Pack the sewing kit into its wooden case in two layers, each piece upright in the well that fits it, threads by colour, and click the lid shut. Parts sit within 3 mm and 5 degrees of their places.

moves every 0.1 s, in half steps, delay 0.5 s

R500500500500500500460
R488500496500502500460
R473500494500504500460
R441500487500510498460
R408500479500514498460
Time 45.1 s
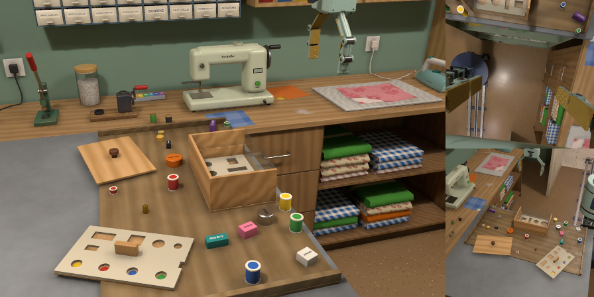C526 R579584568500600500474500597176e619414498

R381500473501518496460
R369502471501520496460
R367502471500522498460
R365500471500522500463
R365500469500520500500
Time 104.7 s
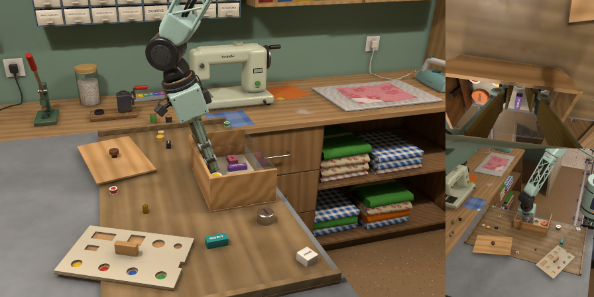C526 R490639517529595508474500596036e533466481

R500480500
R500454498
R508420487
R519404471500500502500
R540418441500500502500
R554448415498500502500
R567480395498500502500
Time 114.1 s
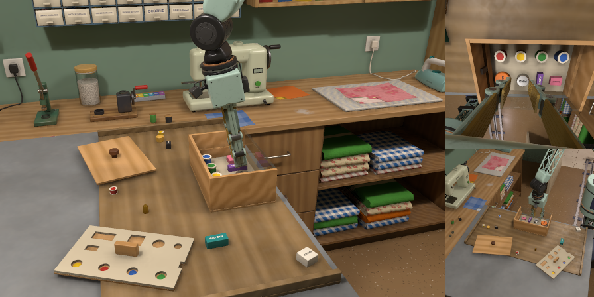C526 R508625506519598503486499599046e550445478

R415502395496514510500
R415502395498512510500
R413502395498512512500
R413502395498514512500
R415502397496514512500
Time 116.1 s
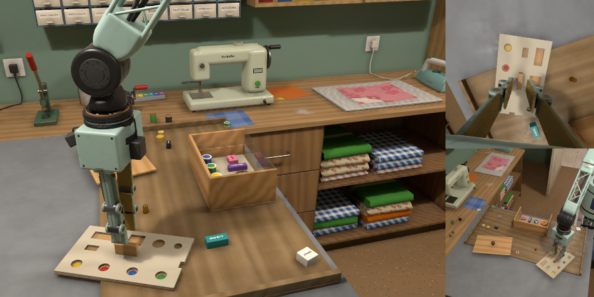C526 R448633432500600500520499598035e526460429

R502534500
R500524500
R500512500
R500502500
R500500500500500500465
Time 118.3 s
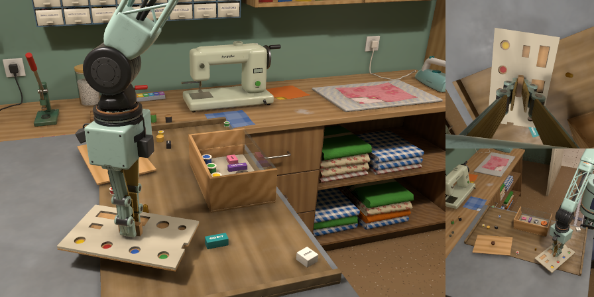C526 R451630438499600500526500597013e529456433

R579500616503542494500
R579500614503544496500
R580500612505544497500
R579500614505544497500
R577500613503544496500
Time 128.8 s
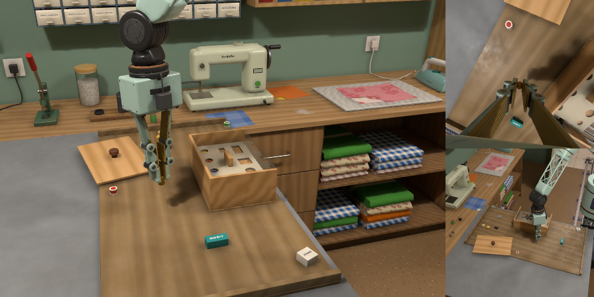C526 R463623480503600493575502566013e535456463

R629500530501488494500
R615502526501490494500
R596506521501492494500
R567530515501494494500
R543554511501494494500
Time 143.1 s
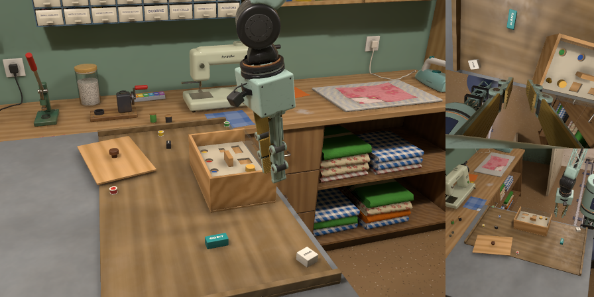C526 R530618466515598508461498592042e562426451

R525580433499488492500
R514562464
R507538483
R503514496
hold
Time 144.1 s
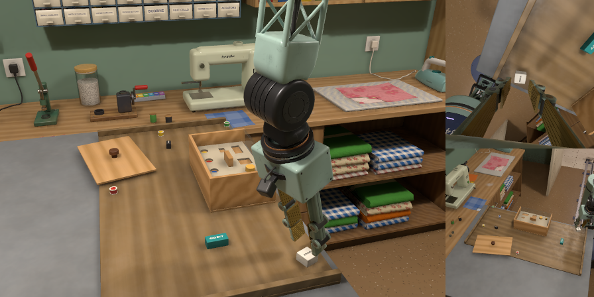C526 R543636428525595519440499580047e544440414

R500534502
R502534502
R500528500
R500520500
hold
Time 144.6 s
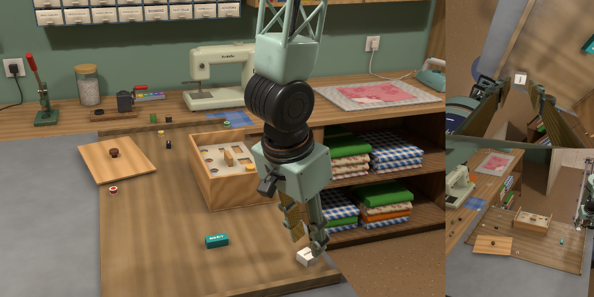C526 R543638428525595518441500580047e543440414

hold
R500500500
R500500500500498500482
hold
R500500500500500500500
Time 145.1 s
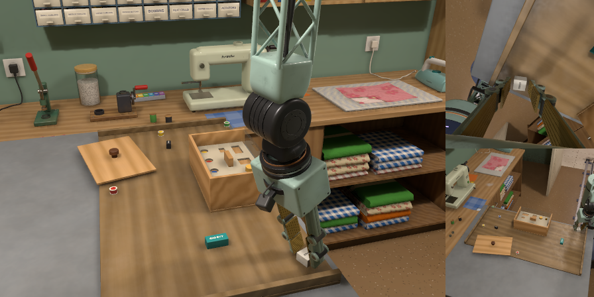C526 R543645428525595518441501581047e537447415

hold
R500500500
hold
hold
R500500500500500500495
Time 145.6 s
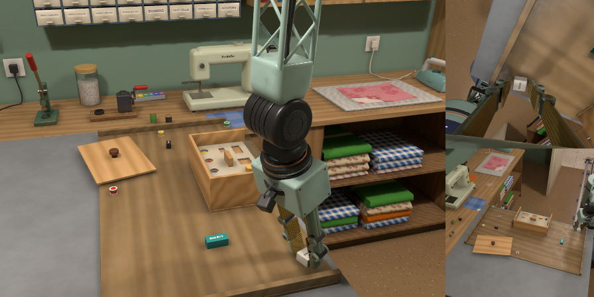C526 R543645428525595518440501580041e537447414

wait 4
R499482504
R496460512
R489428531500504500500
R481408554500508500500
R476402577500510498500
R469412592500512498500
R463434608502514498500
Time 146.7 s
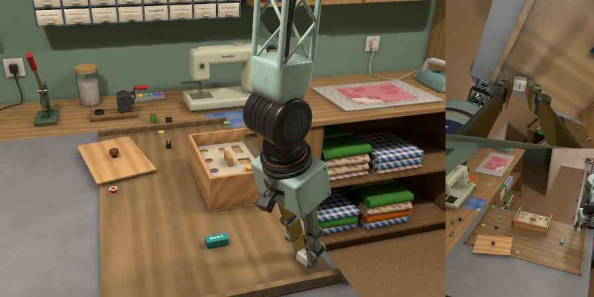C526 R543644428525595518440500580032e538446415

R459456617504514499500
R458480623504514499500
R458496625506514499500
R458502627506514499500
R456502627506514501500
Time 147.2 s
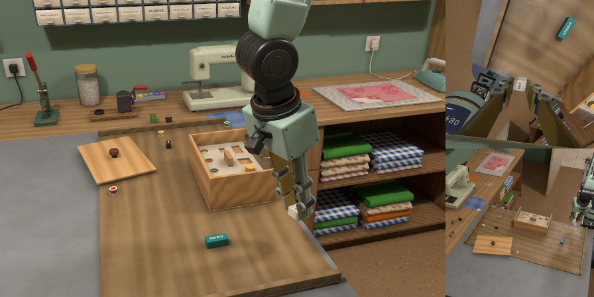C526 R538622443525596515446501584032e554429430

R456502627506514501500
R458502625506514501500
R459502621506512501500
R462504615506512503500
R467516596506510503500
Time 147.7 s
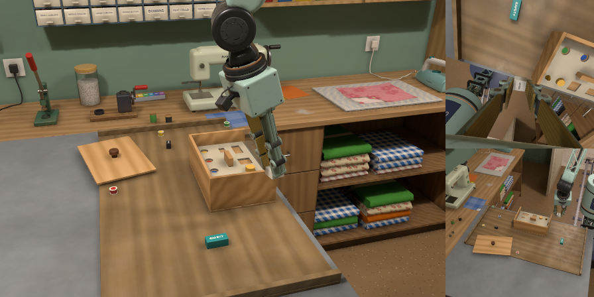C526 R527616474529595510458503591032e556431452

R476528573506508501500
R485548544
R492558523
R496548510504500503500
R498526502
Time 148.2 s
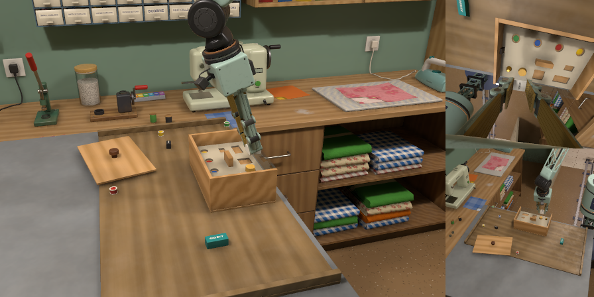C526 R517616505530595507470502595032e554439472

R500508500
R500504500
hold
hold
hold
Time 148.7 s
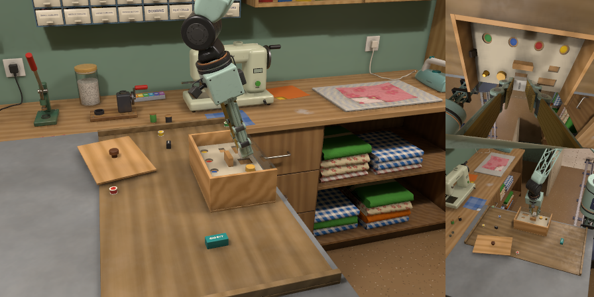C526 R513627516531595508474501597032e547449480

R500504500
R500510500
R500512500
R500512500
R500510500
R500510500
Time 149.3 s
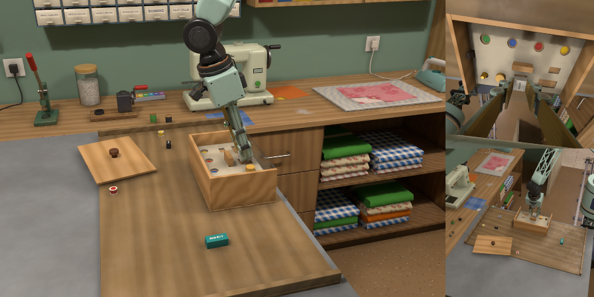C526 R513628516530595508474500597032e547449480

hold
R500502500
hold
hold
R500500500500500500510
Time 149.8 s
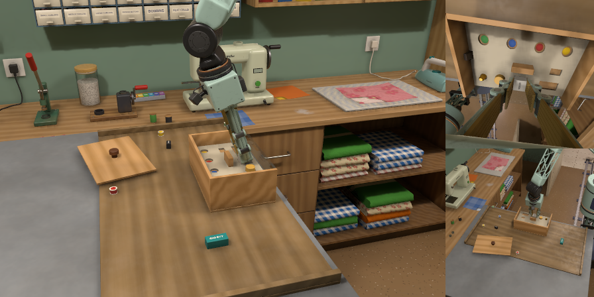C526 R513631516530595508474500597032e546451481

hold
hold
hold
hold
hold
R500480500
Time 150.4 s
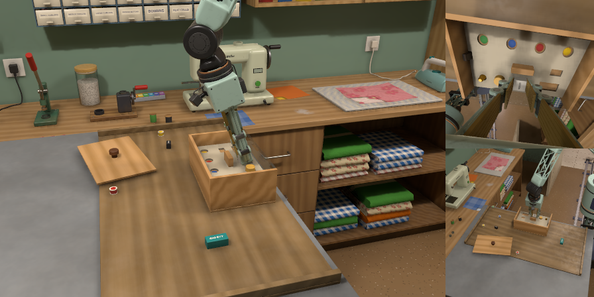C526 R513631516530595508474500597040e545452481

R496458499
R478436497500500502500
R455436491499500504500
R419456485497500506500
R394482477496500510500
R375502474496500512500
R369504473496500514493
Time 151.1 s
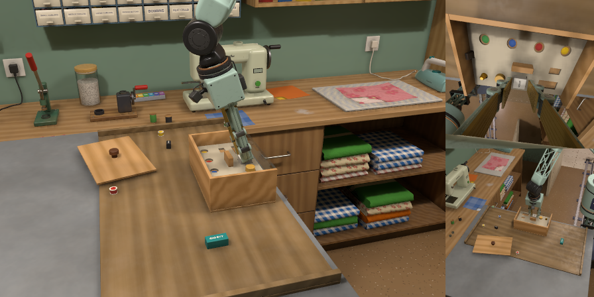C526 R513627516530595508474500597042e547449480

R364502475496500515500
R362504474496500515500
R365502473495500517500
R365504473497500518500
R367510473497500518500
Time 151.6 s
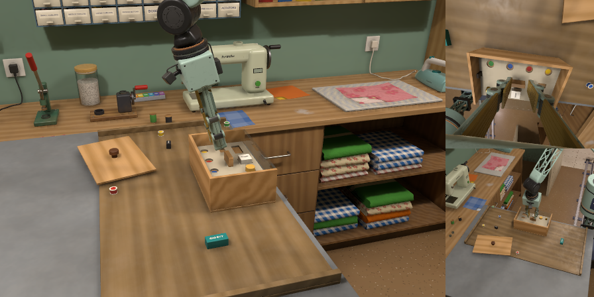C526 R492618512524597506474500597042e545449475

R367522471497500518500
R376550474497500518500
R392578479497500518500
R417590485498500516500
R441582489498500514500
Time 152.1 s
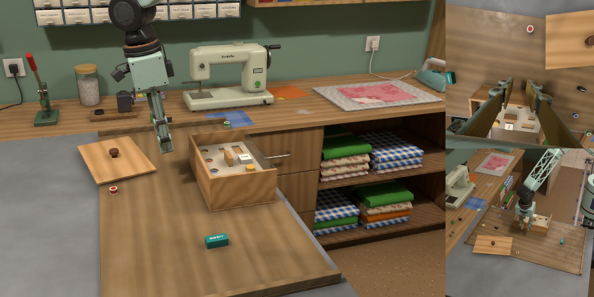C526 R457617505514599503474501597035e533461471

R467556493
R486530498
R498512498
hold
hold
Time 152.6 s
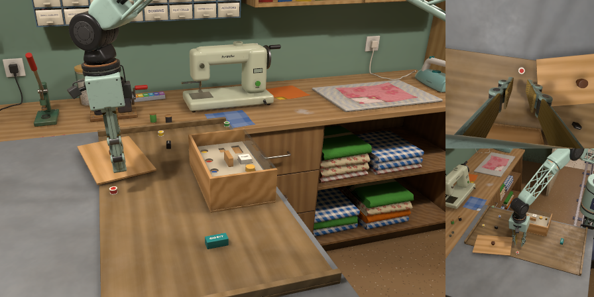C526 R428631500504600501474500597035e520482469

hold
R500512502
R502524502498498500500
R502532502
R500528502
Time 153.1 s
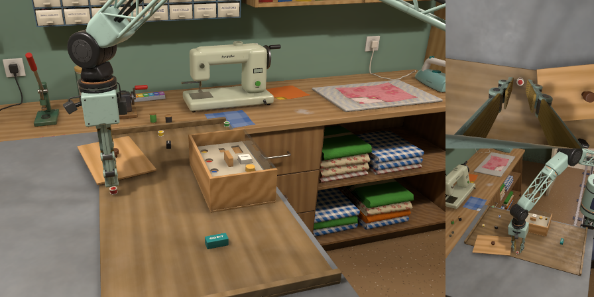C526 R424639498500600500474500597035e517487470

R498520500
R500514500
hold
R500502500
hold
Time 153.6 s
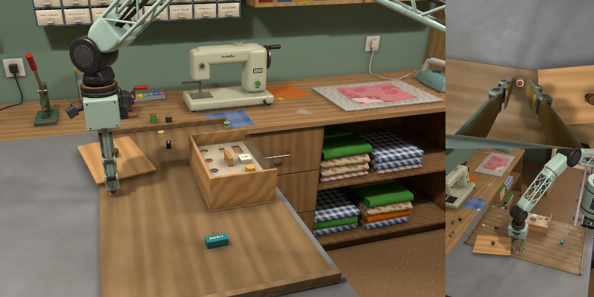C526 R425643499500600499473501596035e516490471

R500500500500500500482
hold
R500500500
hold
hold
hold
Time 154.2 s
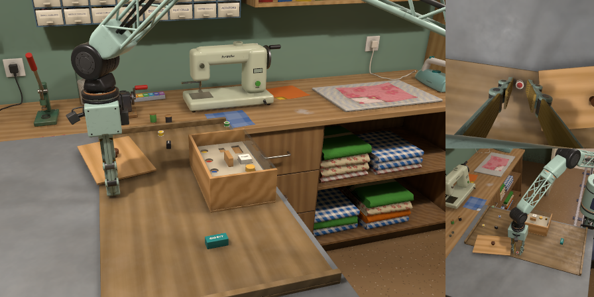C526 R424646499500600499473501596035e516492471

hold
R500500500500500500496
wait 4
R504482501
R512458502
R535424510
R558404517
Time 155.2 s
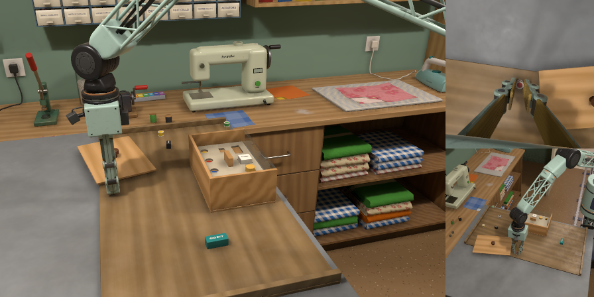C526 R424646499500600499473501596020e516492471

R579396523
R591400527
R603416530
R610430534
R618458537
R626482538
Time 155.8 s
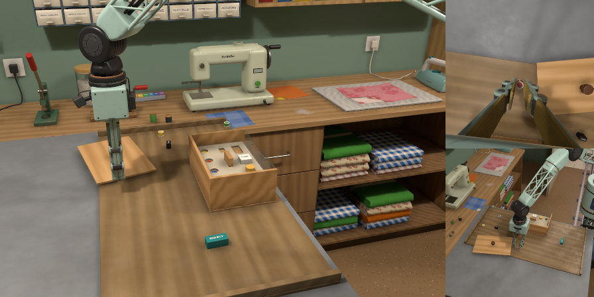C526 R431633501498600500473500596020e522478471

R626498536501502494500
R622500535
R604500531
R583508525
R554534515
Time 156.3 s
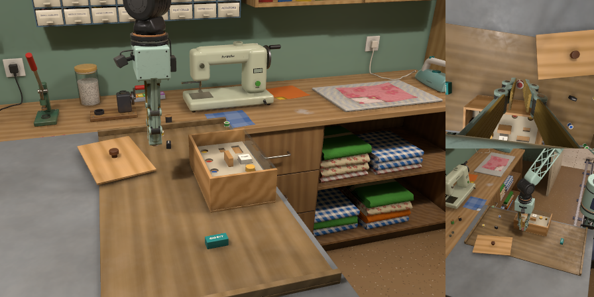C526 R457613508497600500473499596020e542451474

R531558511
R513572506
R504568501
R500546500
R500526500
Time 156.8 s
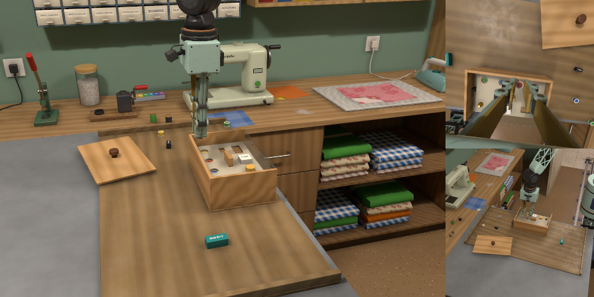C526 R485613516498600500474499597020e556440480

R500508500
hold
hold
hold
hold
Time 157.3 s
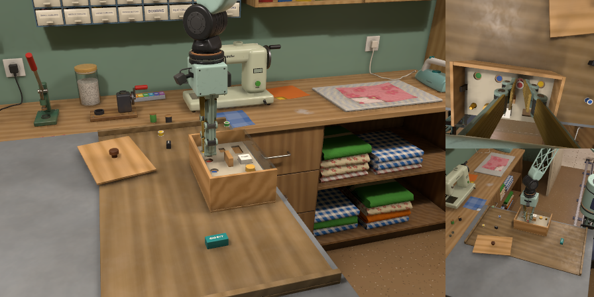C526 R490628518501600500474500597020e551448485

R500504500
R500508500498500500500
R500512500
R500512500
R500510500
R500510500
hold
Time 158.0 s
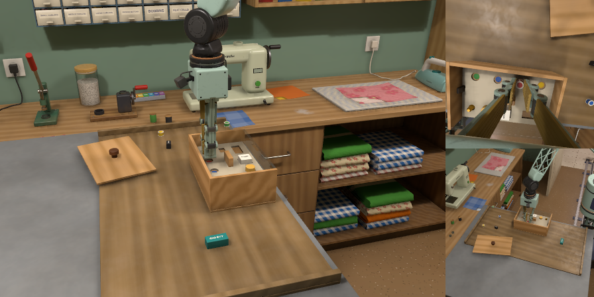C526 R490629518500600500474500597020e550449485

hold
hold
hold
R500500500500500500510
hold
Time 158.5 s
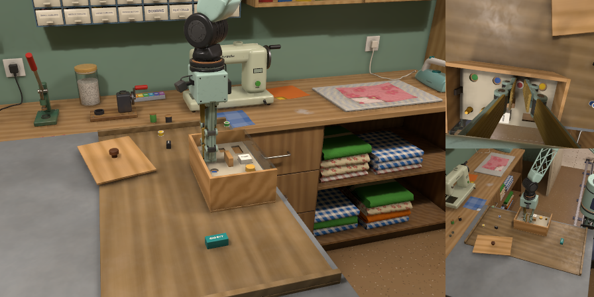C526 R490632518500600499474501597020e549451486

hold
hold
hold
hold
R500480502
R498456510
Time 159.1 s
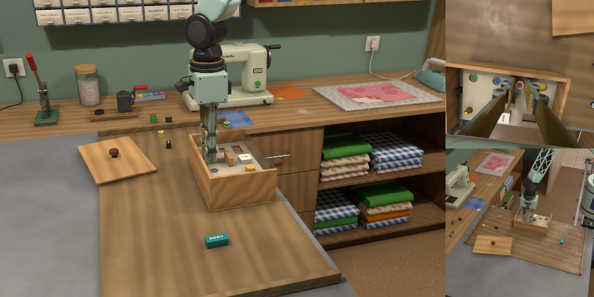C526 R490632518500600499474501597030e549451486

R499436532
R497436560
R495456596
R493482620500500500505
R490502638
R492504640
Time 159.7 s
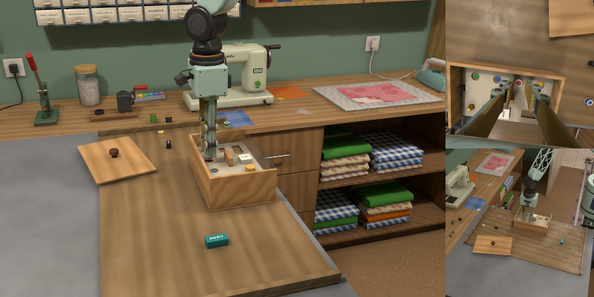C526 R489626519500600500474500597030e551448485

R492506638
R492516640
R492546630
R494574616
R494588588
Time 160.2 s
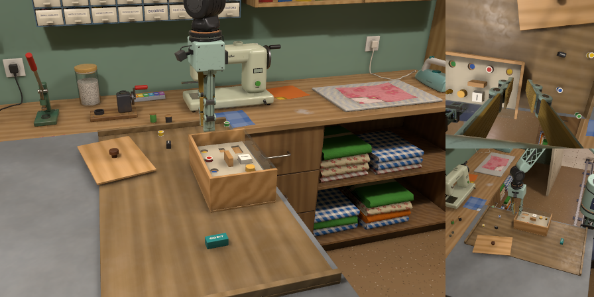C526 R488618546500600498474501597035e556450497

R497580560
R499556532
R500532514
R500512502
R500504498
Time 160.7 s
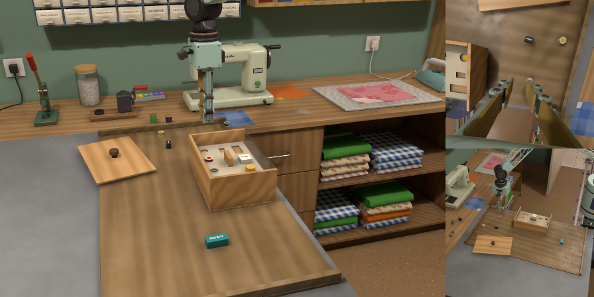C526 R486628579501600497474503597035e555469517

hold
hold
R500512500
R500524500
R500532500502500498500
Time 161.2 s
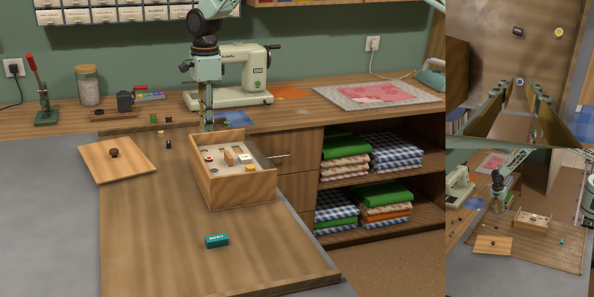C526 R485638585500600499474501597035e553479524

R500528502
R500520500
R500516502
hold
hold
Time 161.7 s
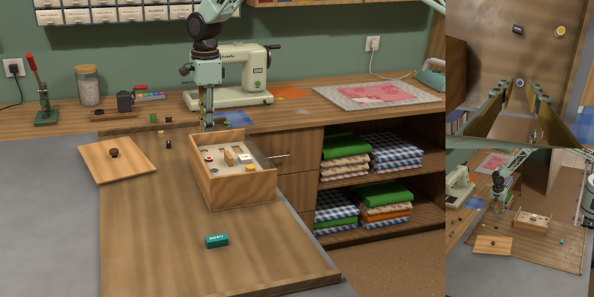C526 R485642585500600500474500597035e552480524

R502500500500500500482
hold
hold
hold
hold
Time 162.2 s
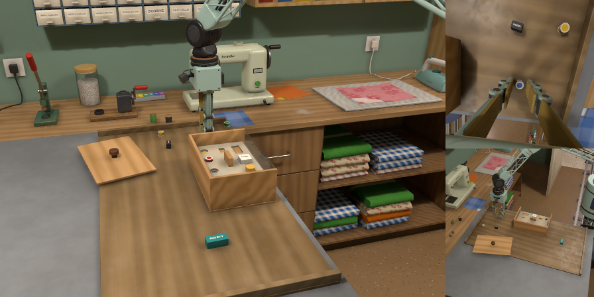C526 R485646585500600501474499597035e551484525

hold
R499482496500500500496
R500460488
R503426466
R507406444
R509400420
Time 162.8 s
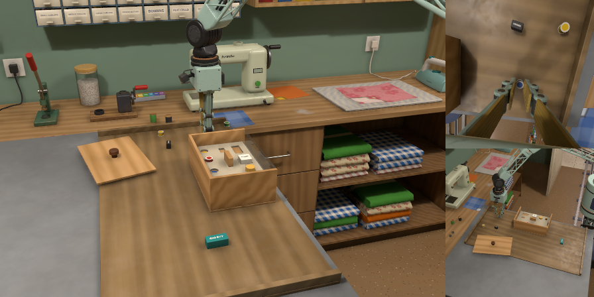C526 R485646585500600501474499597020e551483525

R509410406
R509434390
R513454379494500497500
R512478372
R512492370
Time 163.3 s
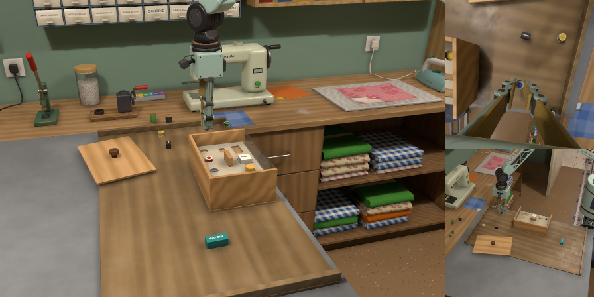C526 R486630577499600502474498597020e554471518

R512500370
R514502371
R512500370
R512504374
R511514390
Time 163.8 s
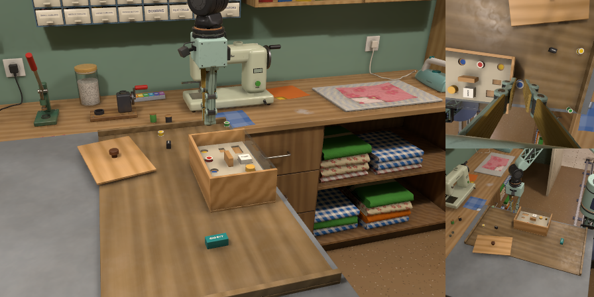C526 R489617547499600502474498597020e558450499

R510528410
R506546438
R502556460
R501546482
R501526494
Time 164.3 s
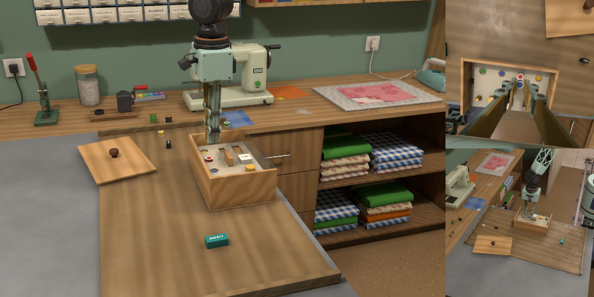C526 R492617515499600502474498597020e557440481

hold
R500502500
hold
hold
R500502500
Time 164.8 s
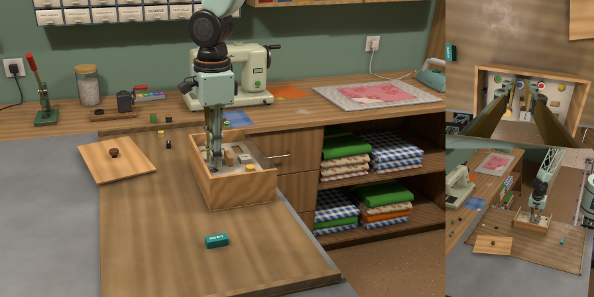C526 R493628503500600500474500597020e551443476

R500506500
R502510500
R502510500
R500510500
R500510500
R500512500
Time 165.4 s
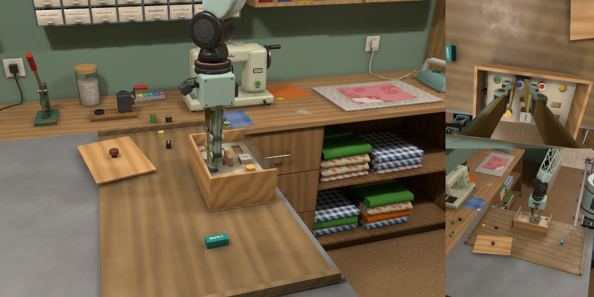C526 R494629503500600500474500597020e550444476

hold
hold
R500500500
hold
R500500500500500500510
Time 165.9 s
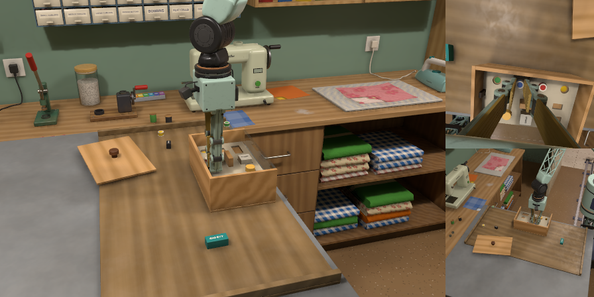C526 R494632503500600500474500597020e549446477

hold
R500500500
hold
hold
hold
hold
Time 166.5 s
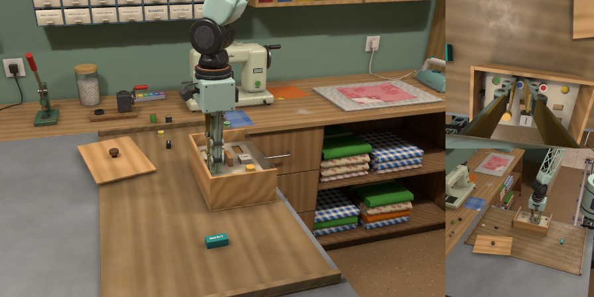C526 R494632503500600500474500597020e549446477

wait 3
R500482500
R501460504
R502438523500502500500
R505434547500506500500
R508452580498510500500
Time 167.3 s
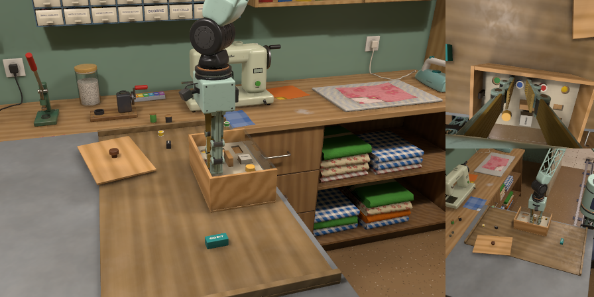C526 R494632503500600500474500597030e549446477

R510478605498514498500
R511498623500516498500
R512502629500518500500
R516500632502518500500
R515502636502518500503
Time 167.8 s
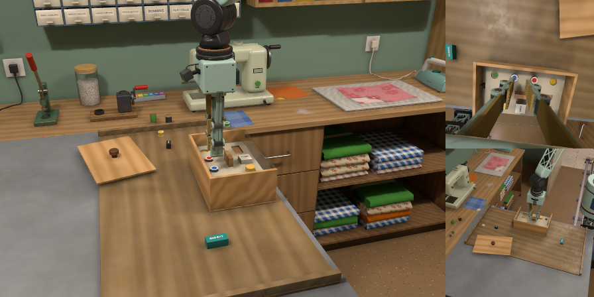C526 R495620509499600500477500597030e555440477

R514502632504518501500
R514502632504518501500
R513502634504518501500
R514502632504516501500
R514502632504516501500
